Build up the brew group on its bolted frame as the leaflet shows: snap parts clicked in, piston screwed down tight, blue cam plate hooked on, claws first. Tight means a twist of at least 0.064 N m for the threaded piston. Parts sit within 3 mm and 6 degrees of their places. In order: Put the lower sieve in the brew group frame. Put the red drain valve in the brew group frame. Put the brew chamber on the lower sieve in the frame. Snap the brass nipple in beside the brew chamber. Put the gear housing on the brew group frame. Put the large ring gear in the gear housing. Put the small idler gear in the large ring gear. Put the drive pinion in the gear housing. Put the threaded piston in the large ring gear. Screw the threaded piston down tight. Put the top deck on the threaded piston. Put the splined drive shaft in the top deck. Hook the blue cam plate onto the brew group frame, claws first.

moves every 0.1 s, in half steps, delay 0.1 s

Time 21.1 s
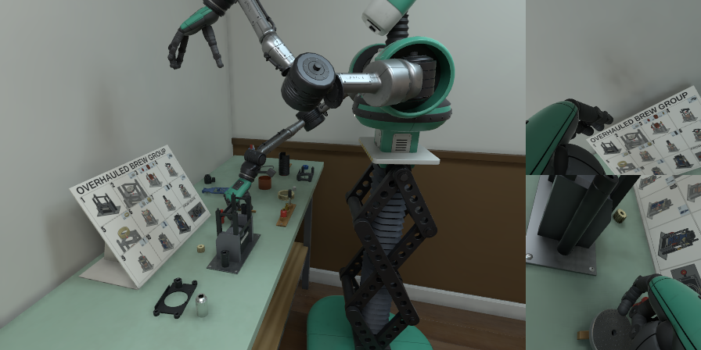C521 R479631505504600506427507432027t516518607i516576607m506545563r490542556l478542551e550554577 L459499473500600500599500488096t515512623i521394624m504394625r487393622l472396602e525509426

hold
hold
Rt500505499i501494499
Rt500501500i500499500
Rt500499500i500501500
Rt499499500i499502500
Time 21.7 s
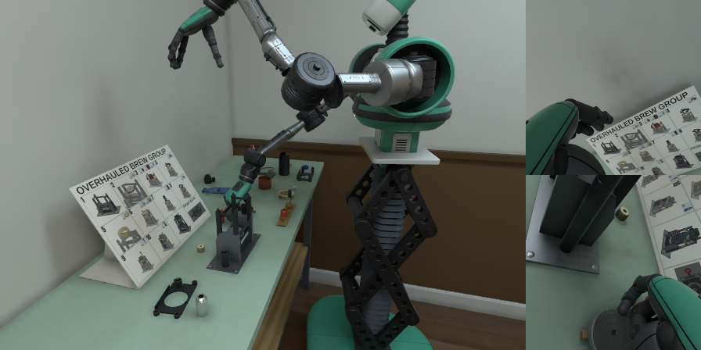C521 R479632505505600506427508432028t516518607i516576607m506545563r490542556l478542551e550555576 L459499473500600500599500488096t515512623i521394624m504394625r487393622l472396602e525509426

Rt499498501i499503501
Rt499497503i499503503
Rt499492509i499507510m500499504r500498502l500499501
Rt500493508m500498507r500498506l501498505
Rm500499508l500499503
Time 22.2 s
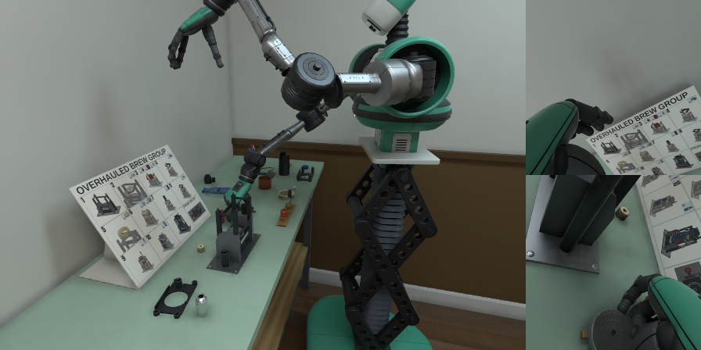C521 R479632505505600506427508432036t515512613i515583614m506544565r490541557l478541552e550555576 L459499473500600500599500488096t515512623i521394624m504394625r487393622l472396602e525509426

Rm500500506l501499506
Rt500499501i500503502m500500505r500500502
Ri500504502m500500503r500500502l501499504
Rm500500502r500500502
Ri500505501r500500502
Rr500500502
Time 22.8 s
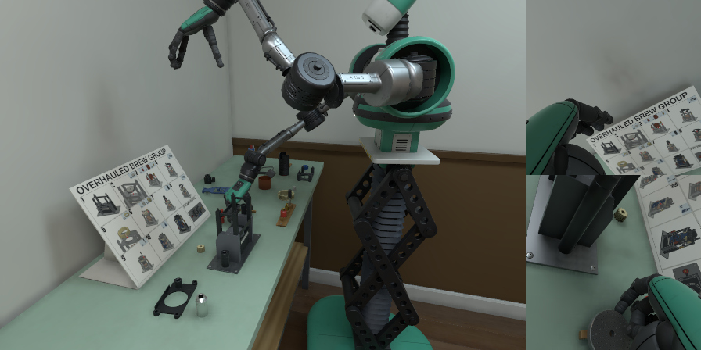C521 R479631505504600506427507432040t515508617i515583618m506543574r490540564l479539559e550555576 L459499473499600500599500488096t515512623i521394624m504394625r487393622l472396602e525509426

Ri500506501
Li499500500m500505500r500501500
Ri500506501r500500501 Li497500500m500529496r500518501l500505503
Ri499506500 Li496500500m501554477r500547490l503533506
Ri499506500 Li495500500m502553460r502563461l507560489
Ri499506500 Lm502533455r503546449l507559460
Lm501511470r502520460l503532456
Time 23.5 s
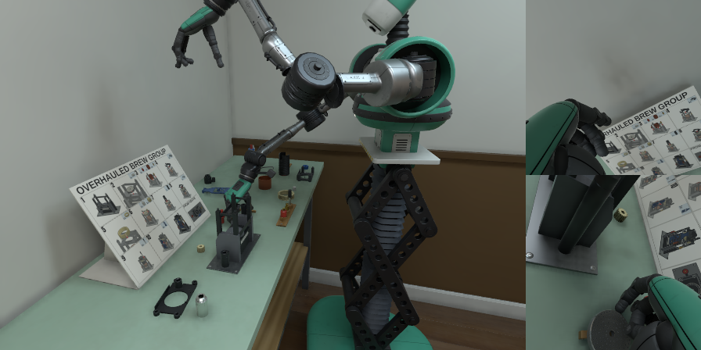C521 R479631505504600505427507432041t515508617i515585618m506543574r490540566l479539559e550555576 L459499473499600500599500488077t515512623i517395624m505445605r488440611l476429608e525509426

Ll501506470
Ll500497489
Lr500500495l500499494
hold
Ri500503501
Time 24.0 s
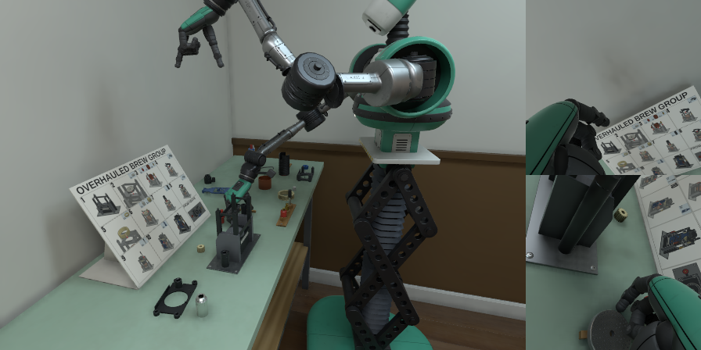C521 R479631505504600505427507432042t515508617i515586618m506543574r490540566l479539559e550555576 L459499473499600500599500488072t515512623i515395624m506456575r490460570l478460561e525509426

hold
Lr500500499
hold
Ri500503500
hold
Ri500502500
hold
hold
hold
hold
hold
Ri500501501
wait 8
Ri500501500
hold
hold
hold
Ri500500501
hold
hold
hold
hold
R502500501 Li500502501
R503476503 Lt500494502i500512502
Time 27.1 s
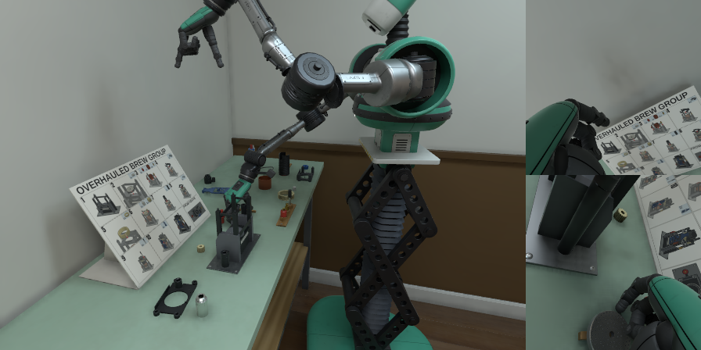C521 R478631505504600505427507432041t515508617i515585618m506543574r490540566l479539559e550555576 L459499473500600500599500488072t515512623i515395624m506456575r490460566l478461559e525509426

R504448508502502501500 Lt500489502i500517502
R505422521500506500500e497472552 Lt500489501
R510414537500510500500 Lt500489500i500510500
R512406551498514499500i500499499 Lt500491499i500503499
R514404556498516499500 Lt500491500i500503500
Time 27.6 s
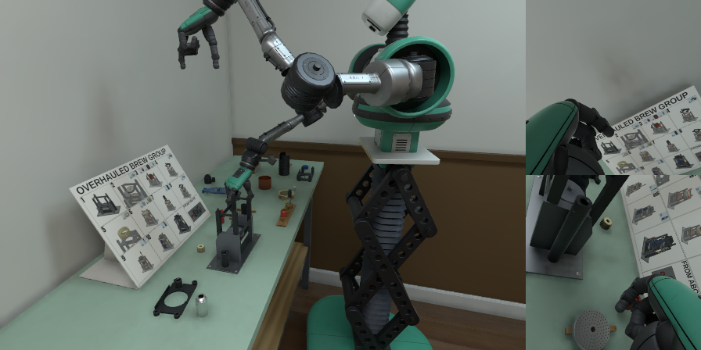C521 R480618509504600506425507435041t515508617i515586619m506543574r490540566l479539559e549550585 L459499473500600500599500488051t515500625i515412626m506456575r490460566l478461559e525509426

R515402560498516499500 Lt500495500i500501500
R515402560500516500500 Lt500497500i500505500
R515400560500516500500 Lt500486500i501516499m500500497r500499498l501500498
R515400560500516500500e516456557 L501506503498502499500t500498500i500502500m500500499r500499500l501500500
R515400560498518499500 L509544511496510501500t500501500i500496500
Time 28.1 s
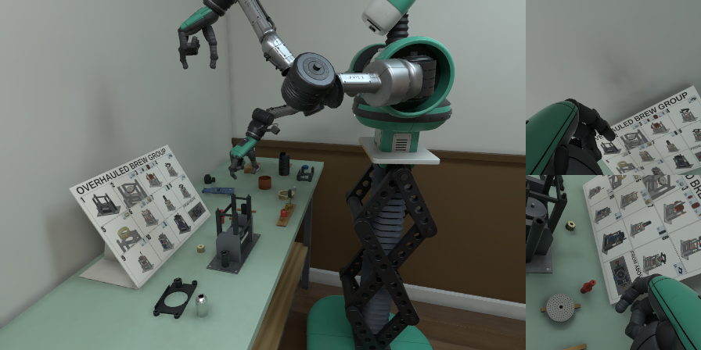C521 R483594523503600504416505446041t515508617i515585618m506543574r490540566l479539559e554543602 L459499473500600500599500488037t515490625i515420625m506456574r490460566l478461559e525509426

R515400560498518499500 L517586525490520503500i499491500r500500501
R515400560498516499500 L521612531488524504500m500500501
R515400560501516498500 L523612531488526504500
R515402560501516498500 L524612529490526503500
R515400560500518500500 L524612529490526503500e526552473
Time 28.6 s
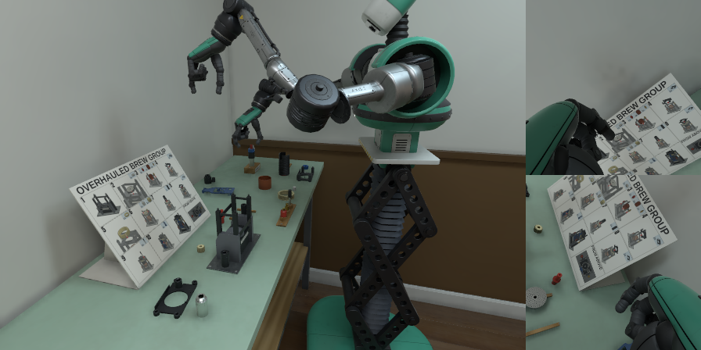C521 R487569539503600502409503459041t515508617i515585618m506543574r490540566l479539559e559533615 L462519478497600492596501473039t515490625i515416625m506456574r490460566l479461559e528522422

R515400560500518500500 L524614529488526504500e528548476
R515398560500516500500 L523612531490526505500e526546479
R515400560500516500500 L523614531490526505500e527546484
R514400562500516500500 L523614531490526505500
R515398560498516499500 L523612531491526507500
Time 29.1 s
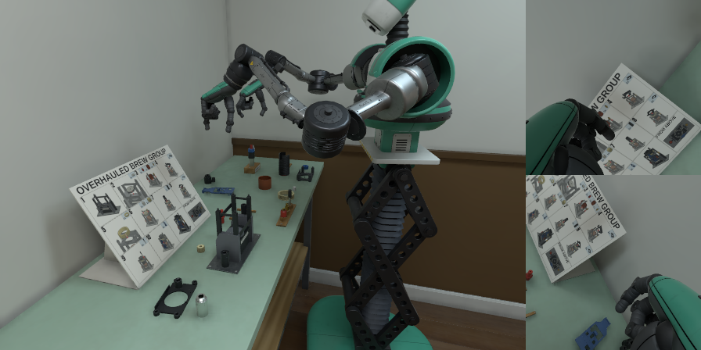C521 R491545554502600501404502473041t515508617i515585618m506543574r490540566l479539559e565523622 L467547486490598484588501452039t515491625i515416625m506456574r490460566l479461559e535534416

R515400560498518499500 L524614529491526507500
R515402560499518502500e516458514 L524614529491526507500
R515402560501516503500 L524614529491526507500
R517402561500516500500 L524614529492528510500
R514406556500516500500 L524612529492528510500
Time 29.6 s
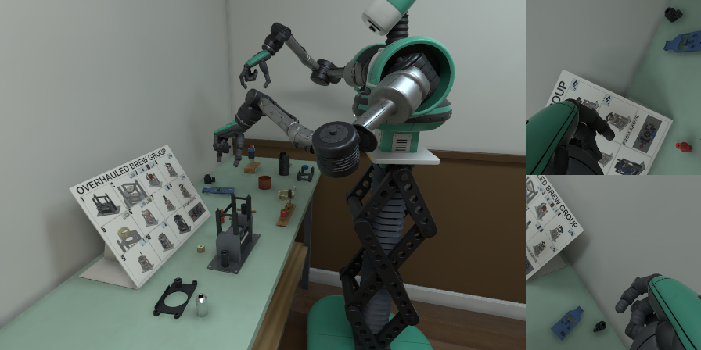C521 R494520569500600500401500487041t515508617i515585618m506543574r490540566l479539559e570513626 L472576493481596478574500433040t515491625i515416625m506456574r490460566l479461559e541545415

R509438535500510500500 L524612529492526510500e520530505
R504476514 L524614529492526510500
L524612529494526511500
L521610526495524509500
L518606521495518507500
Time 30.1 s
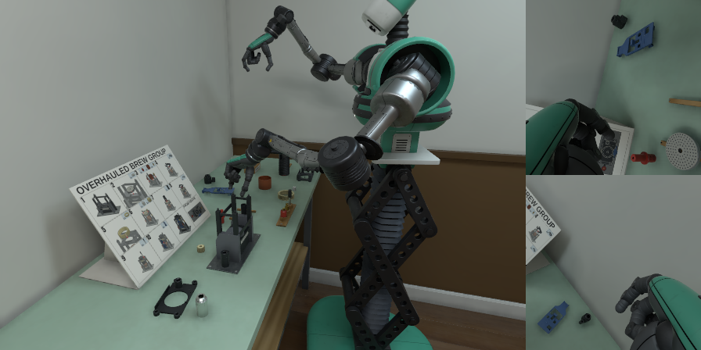C521 R496507577500600500400500495041t515508617i515585618m506543574r490540566l479539559e570508627 L478604501467592478557500418040t515491625i515416625m506456574r490460566l479461559e546553417

R501500498 L514596515495514507500
L509562510499508504500
hold
hold
hold
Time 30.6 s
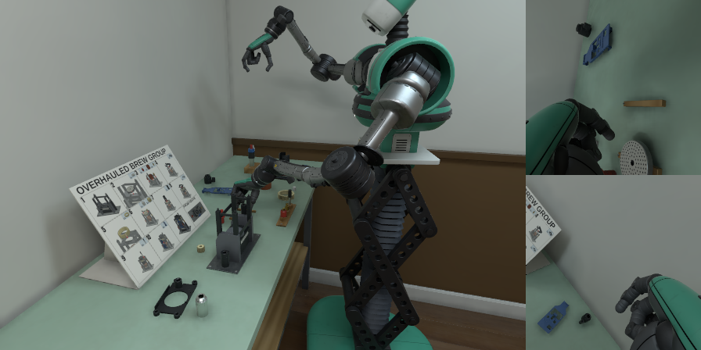C521 R496507577500600500400500494041t515508617i515585618m506543574r490540566l479539559e570508627 L480623504462590479548500412040t515491625i515416625m506456574r490460566l479461559e549559421

hold
hold
Le488486498
Le479474495
Le476472496
hold
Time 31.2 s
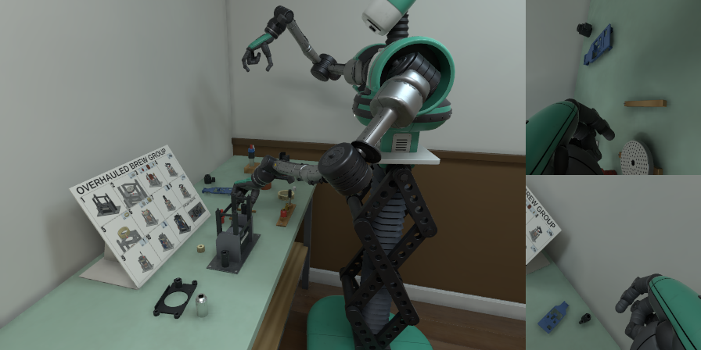C521 R496507577500600500400500494041t515508617i515585618m506543574r490540566l479539559e570508627 L480623504461590479548500412040t515491625i515416625m506456574r490460566l479461559e547557421

hold
hold
L501512498500502500500
L501526496
L501534496
L501528498
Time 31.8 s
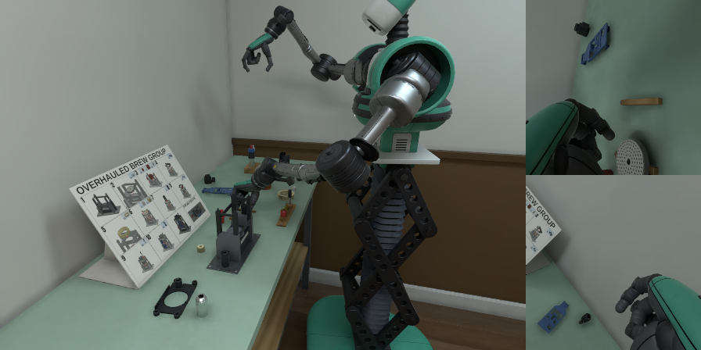C521 R496507577500600500400500494041t515508617i515585618m506543574r490540566l479539559e570508627 L480625504461590479547500412040t515491625i515416625m506456574r490460566l479461559e546556421

L502516501
hold
hold
Lt500497500i500503500
L500500500t500494500i500505500
Li500505500
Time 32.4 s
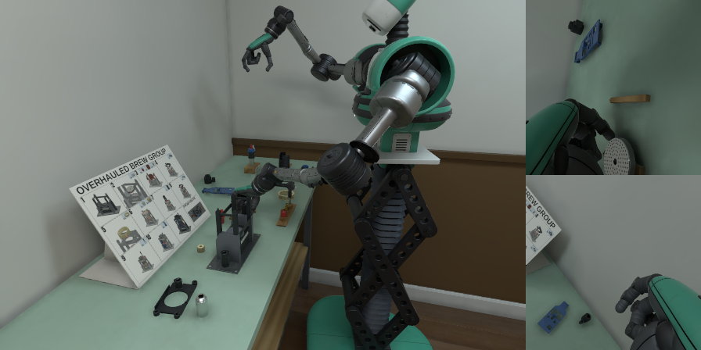C521 R496507577500600500400500494041t515508617i515585618m506543574r490540566l479539559e570508627 L480629504461590479547500412038t515489625i515417625m506456574r490460566l479461559e547557422

Li500505500
Lt500497500i500505500
Lt500502500i501500500
Lt500497500i500503500r500500499
Lt501492499i501507499m500500497r500500497l500500498
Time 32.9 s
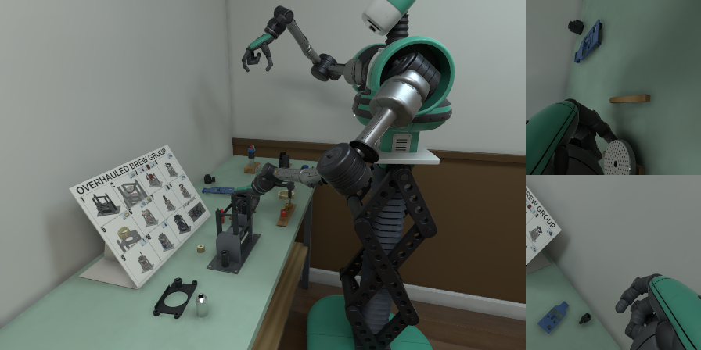C521 R496507577500600500400500494041t515508617i515585618m506543574r490540566l479539559e570508627 L480629504461590479547500412033t515486625i515421625m506456574r490460566l479461559e547557422

Lt501490499i501510499
Lt500489499i501511499m500500497r500500497l501500497
Li501511499m500500497r500500497
Lm500500497l501499498
Lm501500497r500500497l500500498
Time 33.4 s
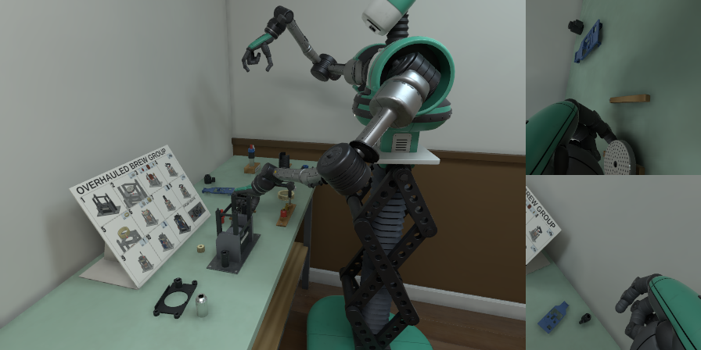C521 R496507577500600500400500494041t515508617i515585618m506543574r490540566l479539559e570508627 L480629504461590479547500412030t515485625i515423625m506456570r490460562l479461556e547557422

Lm501500497r500500497l500500498
L501484498
L500456494m500500497r500499497l500499498
L498426489500504500500
L498410480500506500500t501489498m500500497l500499498
L500400475500506500500
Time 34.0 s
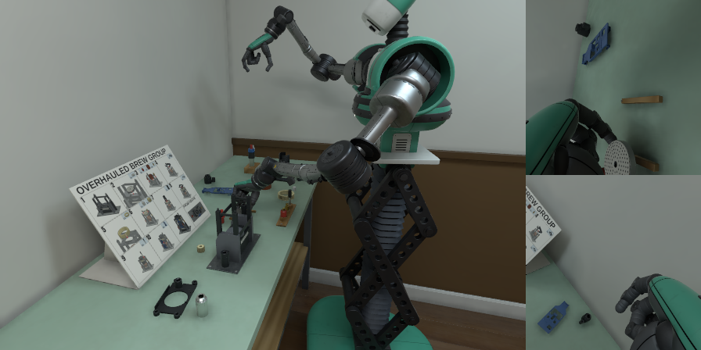C521 R496507577500600500400500494041t515508617i515585618m506543574r490540566l479539559e570508627 L480622503461590480546500411030t515485625i516423625m507456565r490459558l479459553e546554419

L502396471500506500500m500499498r500499499l500499499e494442451
L501394466500508500500
L500394464501508498500
L500400451501510498500t501490499r499499499
L501410437501510498500
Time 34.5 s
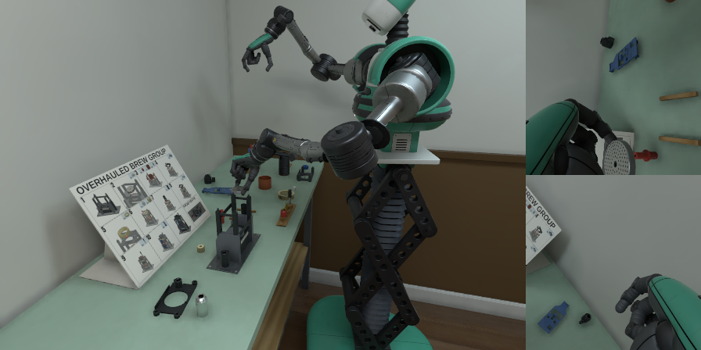C521 R496507577500600500400500494041t515508617i515585618m506543574r490540566l479539559e570508627 L481596496460590483541501409030t515484624i516423626m507455563r490458557l478458551e546541407

L501434418501512498500
L503462401501512498500
L502488391501512498500
L503508389501512498500
L502530397501510498500
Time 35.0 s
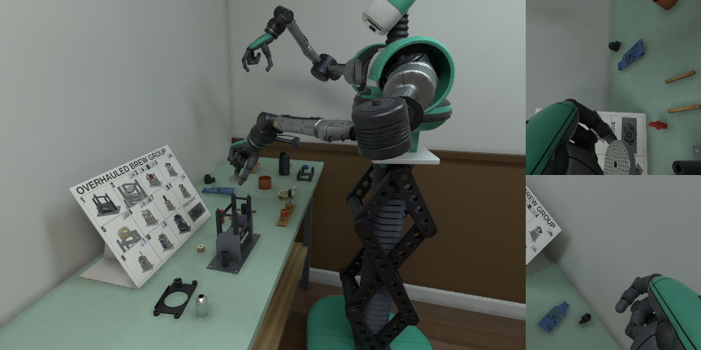C521 R496507577500600500400500494041t515508617i515585618m506543574r490540566l479539559e570508627 L482582475459590487531501405030t515485624i516423626m507455563r490458556l478458551e557526392

L501550411501510498500
L498562438
L495566466500504500500
L493554489
L496528499
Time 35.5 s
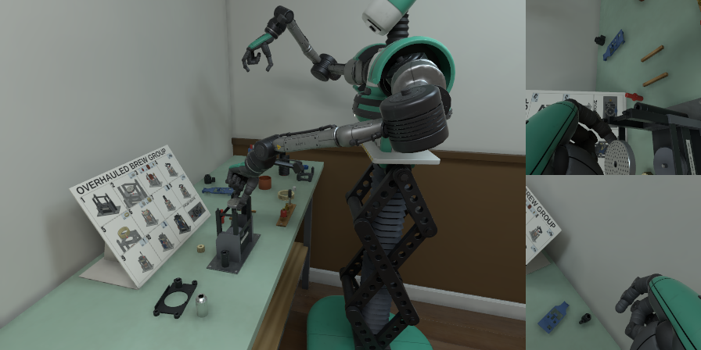C521 R496507576500600500400500494041t515508617i515585618m506543574r490540566l479539559e570508627 L482592457459591491525501403030t515485624i516423626m507455563r490458556l478458551e566523387

hold
hold
hold
hold
hold
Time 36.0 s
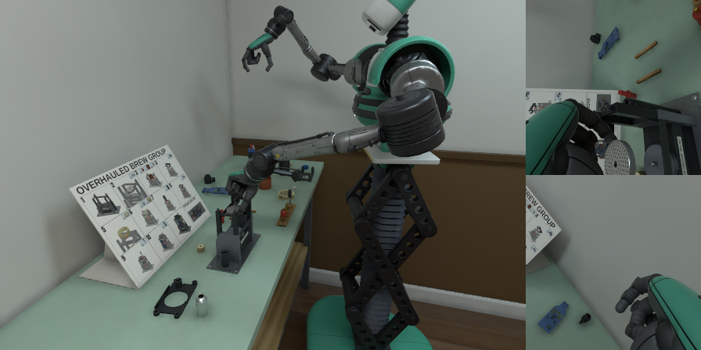C521 R496507577500600500400500494041t515508617i515585618m506543574r490540566l479539559e570508627 L481598456459591491524501403030t515485624i516423626m507455563r490458556l478458551e565524387

L496510501499504502500
L491520501499510504500
L494530500499518504500
L499532497499524502500
L501534496500528500500
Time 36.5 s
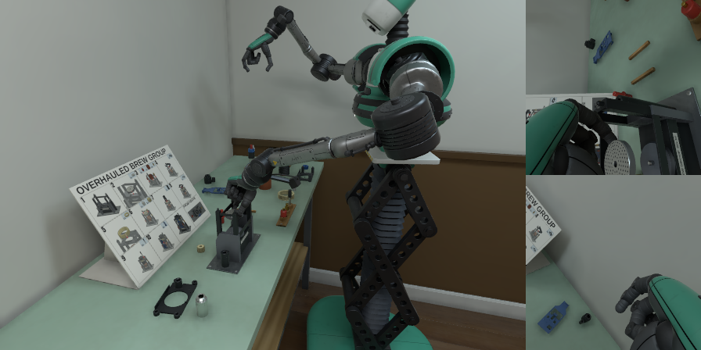C521 R496507577500600500400500494041t515508617i515585618m506543574r490540566l479539559e570508627 L480602456456590494516501401030t515485624i516423626m507455563r490458556l478458551e564526388

L501534498500528500500
L503532499500522500500
L502528501501516503500e489512509
L500522500
L500516500500504500500
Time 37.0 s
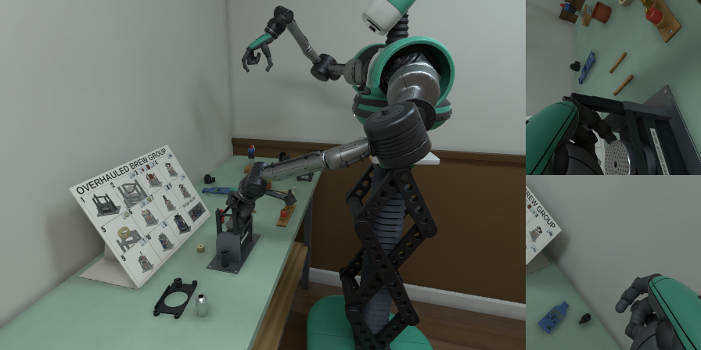C521 R496507576500600500400500494041t515508617i515585618m506543574r490540566l479539559e570508627 L480610456456590503497502400030t515485624i515424625m507455563r490458556l478458551e562530390

L500512500498500499500
L501512498
L503514499
L502512501
hold
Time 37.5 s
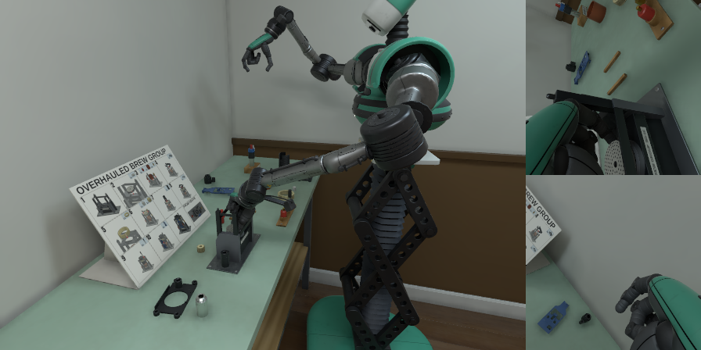C521 R496507577500600500400500494041t515508617i515585618m506543574r490540566l479539559e570508627 L480613456456590503496501400030t515485624i516424626m507455563r490458556l478458551e561532391

L500502500
Lt502489499i500510498
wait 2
Lt502495500i501505500
Lt500500499i501500500
Lt500501500i501499500
Lt500502500i500498500
